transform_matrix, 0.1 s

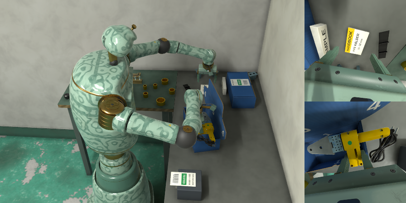R 474 -46 133, 20 1 -98, 6 -100 0, 34. L 591 461 80, 2 15 -99, -98 19 1, 96. Base. Camera 260 -1200 1222, -2 79 -61, 100 -2 -5
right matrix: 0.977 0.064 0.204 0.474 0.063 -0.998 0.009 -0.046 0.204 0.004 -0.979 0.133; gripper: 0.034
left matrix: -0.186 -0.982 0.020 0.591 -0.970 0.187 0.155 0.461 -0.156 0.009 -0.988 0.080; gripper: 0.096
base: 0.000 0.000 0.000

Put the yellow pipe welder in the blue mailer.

right matrix: 0.974 0.090 0.210 0.473 0.088 -0.996 0.019 0.011 0.210 0.000 -0.978 0.134; gripper: 0.022
left matrix: -0.186 -0.982 0.021 0.591 -0.970 0.187 0.155 0.461 -0.156 0.009 -0.988 0.080
base: 0.000 0.000 0.001
